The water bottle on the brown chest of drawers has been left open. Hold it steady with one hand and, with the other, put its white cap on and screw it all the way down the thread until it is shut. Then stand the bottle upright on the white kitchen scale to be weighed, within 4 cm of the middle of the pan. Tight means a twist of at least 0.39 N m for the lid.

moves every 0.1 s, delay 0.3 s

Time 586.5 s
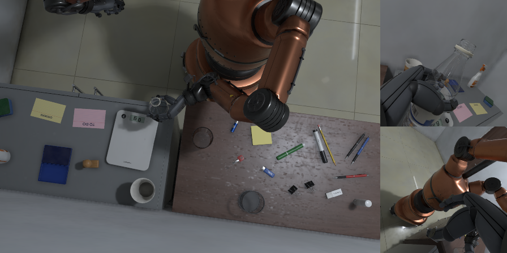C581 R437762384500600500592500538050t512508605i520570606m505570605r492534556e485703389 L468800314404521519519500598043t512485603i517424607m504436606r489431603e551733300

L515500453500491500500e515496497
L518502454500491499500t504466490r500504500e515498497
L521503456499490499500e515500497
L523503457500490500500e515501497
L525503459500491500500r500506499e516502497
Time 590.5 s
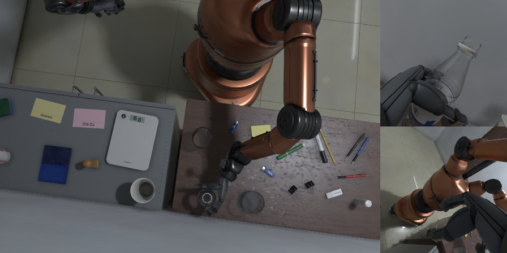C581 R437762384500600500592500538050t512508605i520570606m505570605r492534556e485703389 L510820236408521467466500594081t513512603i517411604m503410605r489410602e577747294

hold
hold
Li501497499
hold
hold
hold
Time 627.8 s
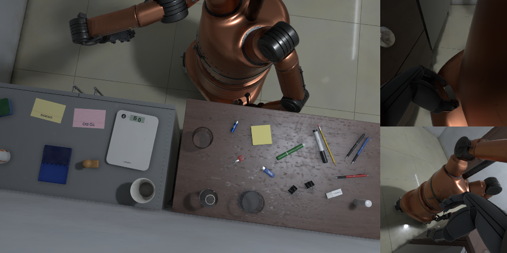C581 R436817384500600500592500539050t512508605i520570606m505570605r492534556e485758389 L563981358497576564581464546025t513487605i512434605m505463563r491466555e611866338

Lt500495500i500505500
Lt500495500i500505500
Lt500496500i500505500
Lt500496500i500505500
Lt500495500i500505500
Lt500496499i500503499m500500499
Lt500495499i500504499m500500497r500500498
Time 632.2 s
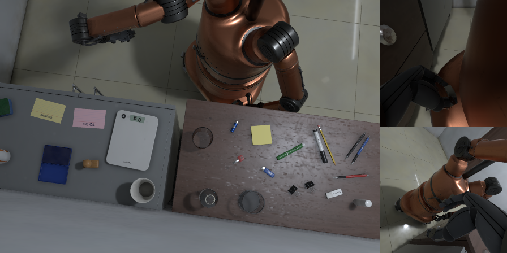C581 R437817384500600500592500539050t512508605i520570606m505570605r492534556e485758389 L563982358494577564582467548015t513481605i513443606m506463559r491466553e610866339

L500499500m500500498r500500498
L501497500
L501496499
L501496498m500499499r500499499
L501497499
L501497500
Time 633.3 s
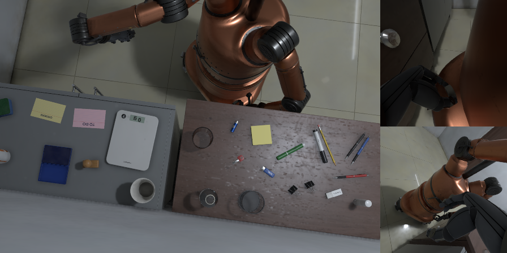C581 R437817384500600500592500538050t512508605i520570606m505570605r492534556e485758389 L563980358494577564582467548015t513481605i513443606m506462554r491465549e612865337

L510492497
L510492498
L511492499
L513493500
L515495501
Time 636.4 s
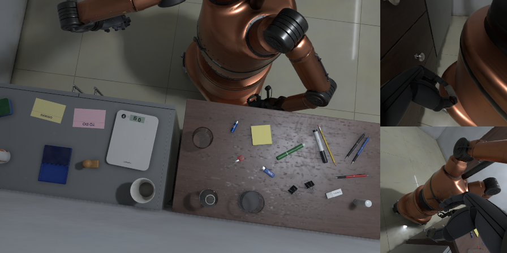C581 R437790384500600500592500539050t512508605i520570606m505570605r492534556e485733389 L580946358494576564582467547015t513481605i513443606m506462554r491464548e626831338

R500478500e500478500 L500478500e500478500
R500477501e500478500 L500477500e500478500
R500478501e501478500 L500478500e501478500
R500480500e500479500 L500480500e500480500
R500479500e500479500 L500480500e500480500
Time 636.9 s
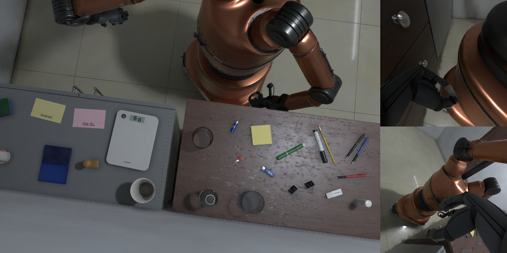C581 R437778384500600500592500539050t512508605i520570606m505570605r492534556e485722389 L580935358494576564582467547015t514481605i513443606m506462554r491464548e626820338

R500480500e500480500 L500480501e500480500
R500479500e501479500 L500479500e500479500
R501482500e500480499 L500482500e498482501
R500486500e500482498 L500486500e496485502
R500492500e500489499 L500491500e497491502
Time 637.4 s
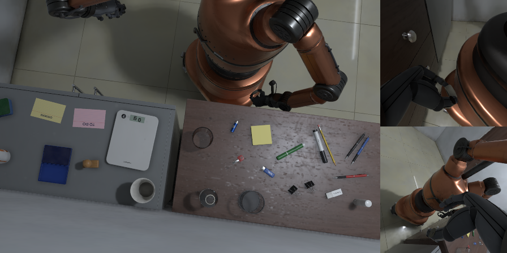C581 R437767384500600500592500539050t512508605i520570606m505570605r492534556e485710389 L580923358494576564582467547015t514481605i513443606m506462554r491464548e626808338

Re500496500 Le499496501
hold
hold
hold
hold
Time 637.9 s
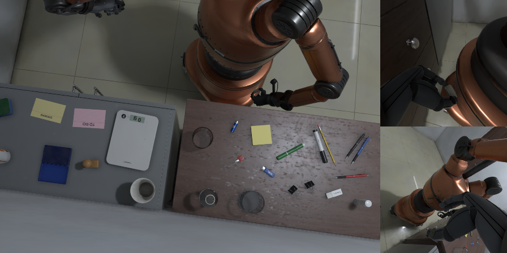C581 R437762384500600500592500538050t512508605i520570606m505570605r492534556e485703389 L580918358494576564582467547015t514481605i513443606m506462554r491464548e625802339

hold
L501499501
L504496502
L507493504499500500500
L511490506
L514486508e515486499
L518482510500499499500t500490498e518482499
L521477512499498499500e523477504
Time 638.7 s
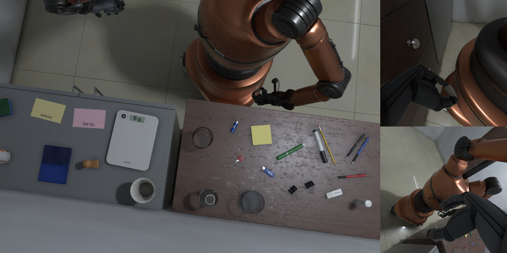C581 R437762384500600500592500539050t512508605i520570606m505570605r492534556e485703389 L582917359494577564582467547015t514481605i513443606m506462554r491464548e627801339

L524472514499497499500e527472509
L528467516499496499500e530467513
L529461518499495499500e533461518
L531454520499492498500e534453522
L531448520499489498500e532446526
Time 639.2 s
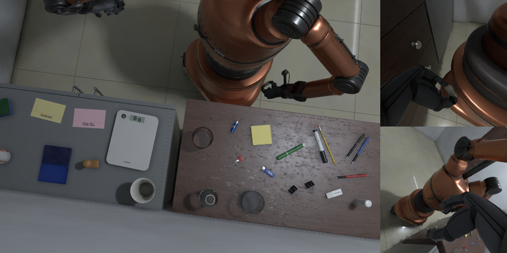C581 R437762384500600500592500539050t512508605i520570606m505570605r492534556e485703389 L592906365493578562580467550015t513481605i513443606m506462554r491464548e638789341

L528448517499488499500e526445528
L521458513499490499500e516456519
L513471508499492500500e506471503
L510475505500492500500e502476496
L513469505500490499500e501469494
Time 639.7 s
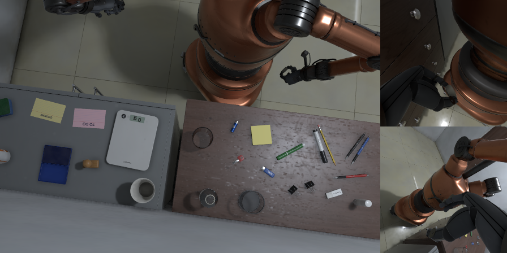C581 R437762384500600500592500539050t512508605i520570606m505570605r492534556e485703389 L608881374486580559570466563015t513481605i513443606m506462554r491464548e655763354

Re500499501 L519456509499484498500e499458491
L526444510499476498500e496449492
L532440509499470497500e493449495
L535440509500465497500e492453500
L536442507500462497500e490459501
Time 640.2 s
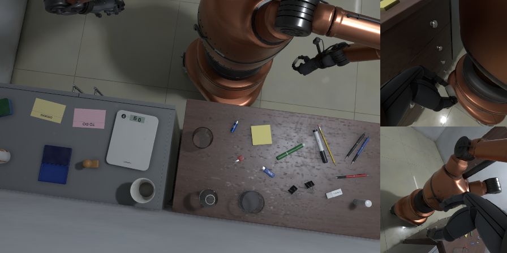C581 R437762384500600500592500539050t512508605i520570606m505570605r492534556e485703389 L616863379476581554555465576015t513481605i513443606m506462554r491464548e657745354

L537442505500462497500e488464498
L533449503500466498500e488473494
L530455503501470499500e490481493
L528460503501472500500e491485492
L527463503501474499500e492487494
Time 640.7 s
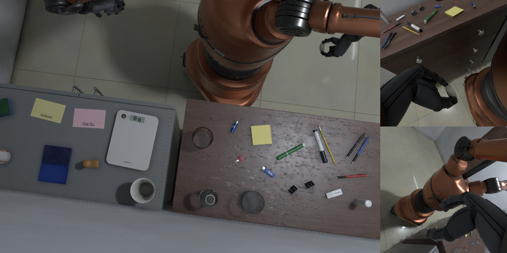C581 R437762384500600500592500538050t512508605i520570606m505570605r492534556e485703389 L634831382454583531497464593015t513481605i513443606m506462554r491464548e652720353

L524466504501477499500e492488494
L521469504501480499500e492489495
L517473503501483500500e493491496
L514477503501486500500e494492497
L510482503501490500500e495493498
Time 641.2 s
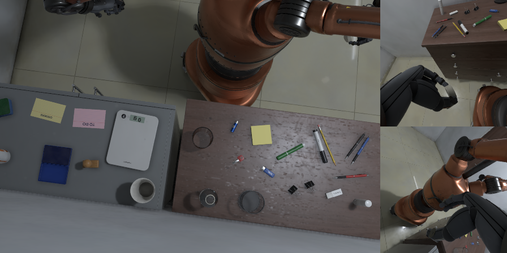C581 R437762384500600500592500538050t512508605i520570606m505570605r492534556e485703389 L649809383447585507451463579015t513481605i513443606m506462554r491464548e647711349

L506488502500494500500e497496498
L504494501500497500500
L502498500
hold
hold
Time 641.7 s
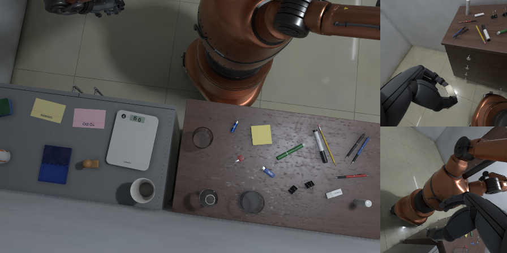C581 R437762384500600500592500539050t512508605i520570606m505570605r492534556e485703389 L656798384448585496434462565015t513481605i513443606m506462554r491464548e644707347

hold
L499501498
L499505490499503500500
L498512478497506501500
L494520464496509502500
L488527450494513503500
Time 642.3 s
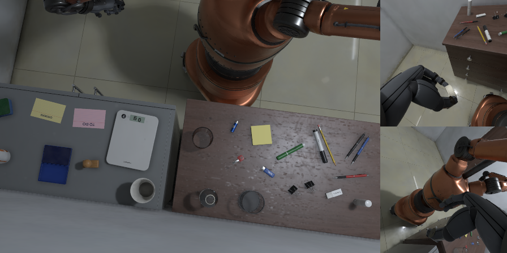C581 R437762384500600500592500538050t512508605i520570606m505570605r492534556e485703389 L656798384448585496434462565015t513481605i513443606m506462554r491464548e644707347

L480531438493516504500
L468534429492519505500e487515466
L455534423491520506500e482516462
L441532420490521507500e477515462
L426528422490523509500e471514461
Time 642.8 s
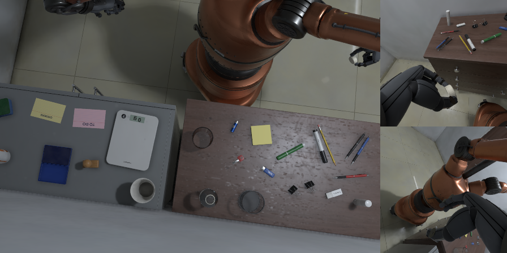C581 R437762384500600500592500539050t512508605i520570606m505570605r492534556e485703389 L649811358443582500453467582015t513481605i513443606m506462554r491464548e641710338

L412522430491523510500e466512462
L402515440491523510500e462510465
L395508452491523510500e458509468
L395501468493521510500
L397495481494520510500
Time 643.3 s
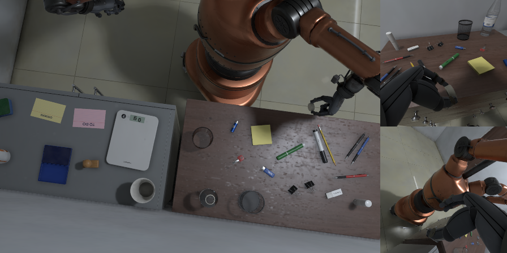C581 R437762384500600500592500539050t512508605i520570606m505570605r492534556e485703389 L610826317432573513496479598015t513481605i513443606m506462554r491464548e627718317

L405491493495519510500
L416489503496517509500
L430488509497514507500
L446489511498511505500
L462491509498508504500
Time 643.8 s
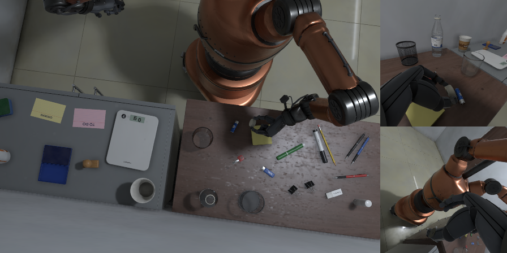C581 R437762384500600500592500539050t512508605i520570606m505570605r492534556e485703389 L555825305428562532536494593015t513481605i513443606m506462554r491464548e604722302

L479494506499505503500
L492497503
hold
L500500500
hold
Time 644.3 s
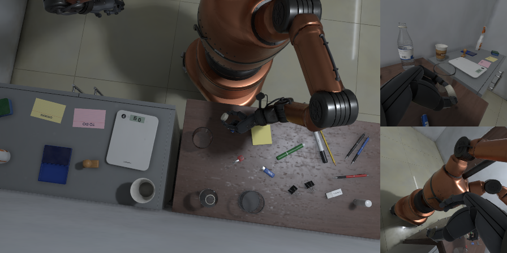C581 R436762384500600500592500538050t512508605i520570606m505570605r492534556e485703389 L533820309430557542551500586015t513481605i513443606m506462554r491464548e592722299

L500500500
L498506502
L496513503
L493521504
L491526505
L491528506
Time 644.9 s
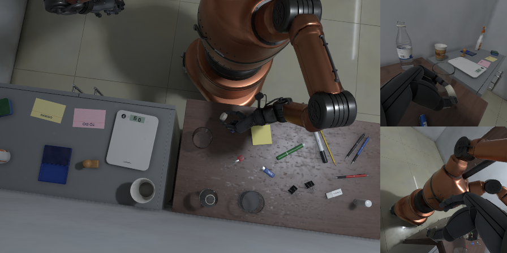C581 R437762384500600500592500538050t512508605i520570606m505570605r492534556e485703389 L532822310429557542551500586015t513481605i513443606m506462554r491464548e591723298

L491527506
L493521504500499499500
L496515502
L499511501
L500508501500500500500
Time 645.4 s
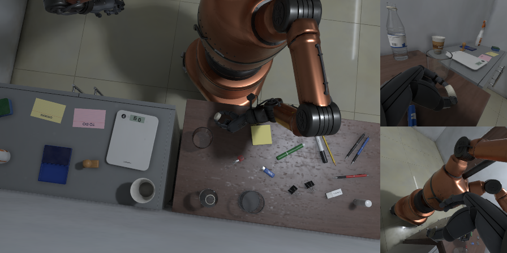C581 R437762384500600500592500539050t512508605i520570606m505570605r492534556e485703389 L527836313429557542551500586015t513481605i513443606m506462554r491464548e587738295

L501507501
L501507500
L501505499
L502502499
L503500498
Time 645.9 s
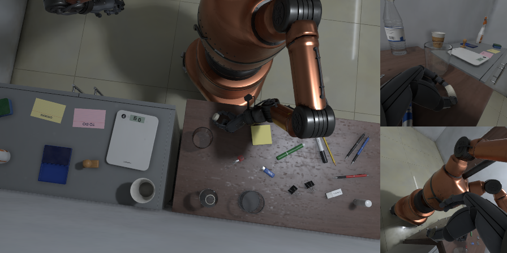C581 R437762384500600500592500538050t512508605i520570606m505570605r492534556e485703389 L527841313429557541550500586015t513481605i513443606m506462554r491464548e586745294

L504501498
L503501498
L503502499
L503502499
L502501499
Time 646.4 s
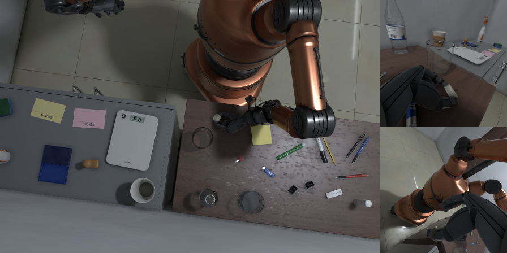C581 R437762384500600500592500538050t512508605i520570606m505570605r492534556e485703389 L528843312429557541550500586015t513481605i513443606m506462554r491464548e587746294

L501501499
Lt500492498i500509497
Lt500493499i500507498m500500501r500501501
Lm500501502r500501502
Lt500494499i501505499m500500501
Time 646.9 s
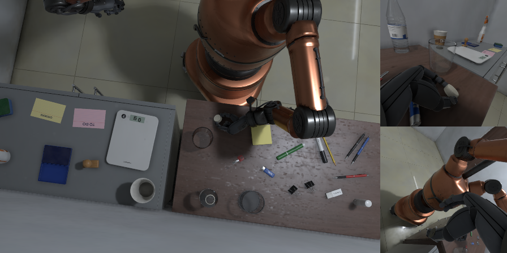C581 R437762384500600500592500538050t512508605i520570606m505570605r492534556e485703389 L529843312429557541550500586015t513481605i513443606m506462554r491464548e587746294

Lt500498500i500502500r500499500
Lt500501500i500499500m500499499r500499498
Lt500503500i500497500
Lt500505500i500495500m500500499r500500499
Lt500511499i500488499m500500502r500501503
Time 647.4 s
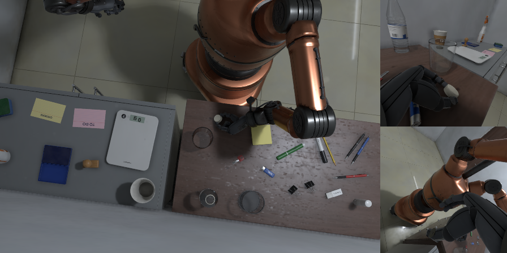C581 R437762384500600500592500538050t512508605i520570606m505570605r492534556e485703389 L529843312429557541550500586016t513482605i512443606m506463555r491464549e587746294

Lt500507499i500490499m500501505r500502505
Li500494499m500501506r500502506
Lt499500500m500501505
Lm500500503r500500503
L500499501
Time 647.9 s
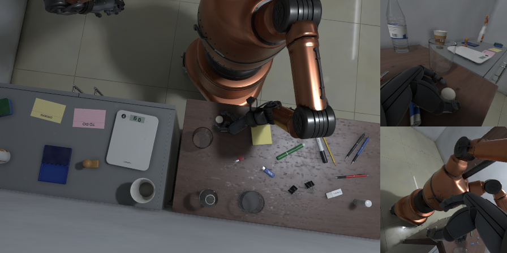C581 R437762384500600500592500538050t512508605i520570606m505570605r492534556e485703389 L529843312429558541550500586031t513491604i512432605m506463558r491466551e587746294

L500492501t500499500m500500501
L501484500t500504500i500495501
L502477498500499501500t500516500i500484500
L505472495501498502500t500520499i500483500
L511469487501494503500i501486498
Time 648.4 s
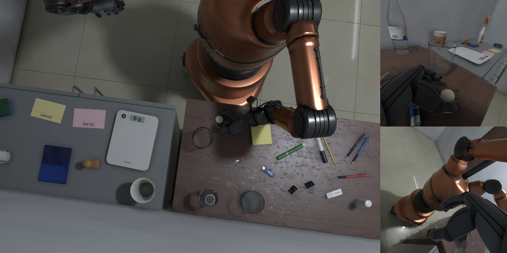C581 R437762384500600500592500538050t512508605i520570606m505570605r492534556e485703389 L529841312429558541550500586030t512490605i512431605m506463562r491466555e587745294

L518468480502491505500e521472507
L523467475503489507500e524473509
L524467472503488507500e522474511
L522469473502488506500i500499500
L520472477502489506500
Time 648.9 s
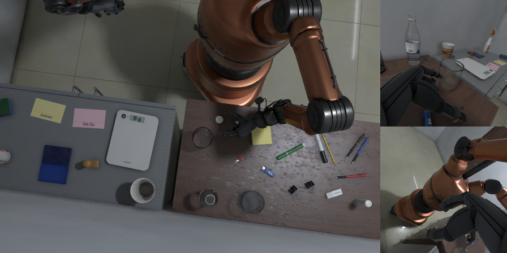C581 R437762384500600500592500538050t512508605i520570606m505570605r492534556e485703389 L535825305422552535541500591059t512510603i513412604m506463562r491466555e593731297

L515479483502492505500
L511486488501495503500
L505493494500497502500
hold
L500500500
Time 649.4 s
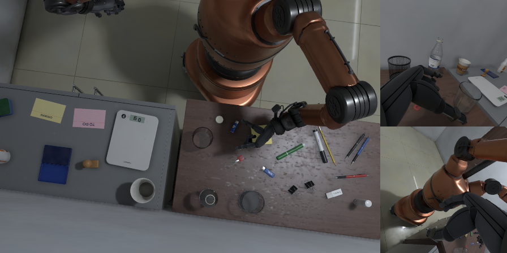C581 R437762384500600500592500538050t512508605i520570606m505570605r492534556e485703389 L545811292412543521523500597061t512510603i513411604m506463562r491466555e602719302

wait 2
Lm499500503r500500501
Li502500500m499497517r500502510
Li504500500m498479536r499492532
Li504500500m498459539r498468545
Lm499451526r498446536
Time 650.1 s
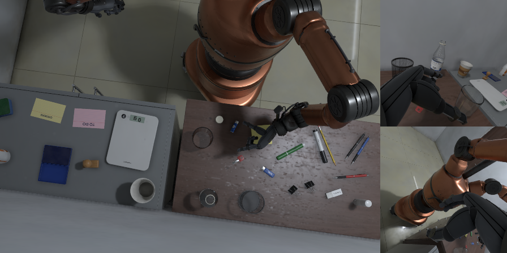C581 R437762384500600500592500539050t512508605i520570606m505570605r492534556e485703389 L546810291411542520522500598061t512510603i513411604m505464564r491466556e602718303

Lm500467509r499457518
Lm500482500r500476503
Lm500493500r500488498
Lr500491498
Lm500498500
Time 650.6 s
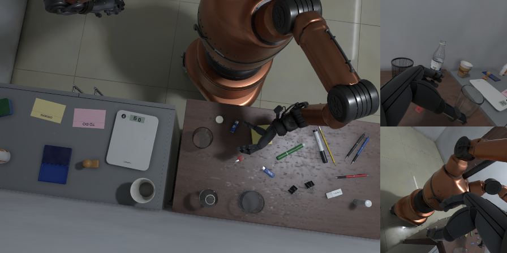C581 R437762384500600500592500538050t512508605i520570606m505570605r492534556e485703389 L546810291411542520522500598081t512510603i517414605m503416606r489420604e602718303

Lr500497500
R503501498500502500500 L500499499
R509504493500504500500 L500499497500499500500
R517508487500506500500 L499498495500498501500
R524512481499508500500 L499498492500497501500
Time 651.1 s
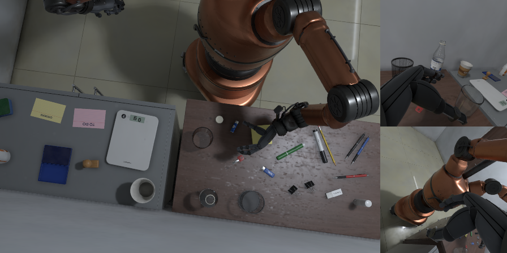C581 R437762384500600500592500538050t512508605i520570606m505570605r492534556e485703389 L546810291411542520522500598081t512511603i517414605m503411605r489410602e602718303

R530516476500510500500e522500486 L500498490500496502500
R534518473500512500500e525502485 L499497488500495502500
R537519470500513500500 L499496485500494502500
R538519470500513500500 L498495483499494503500
R537519471500513500500 L498495481499493503500
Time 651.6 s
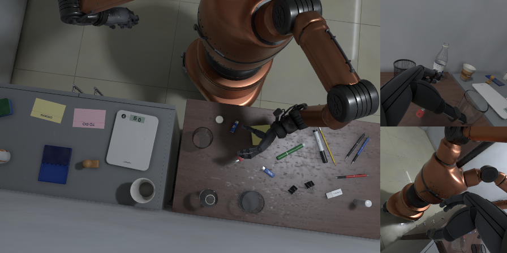C581 R449769374500600500597500524050t513508605i520570606m505570605r492534556e492702385 L546809287410540515516500599081t512511603i517414605m503410605r489410602e602718303

R537520470499513500500 L498495480500492503500
R537520470499513500500 L498494479500491503500
R537519471500513499500e526505490 L498494479500491503500
R538519470500514499500e527508489 L497495479500492503500
R537519470500514500500 L497495479500492504500
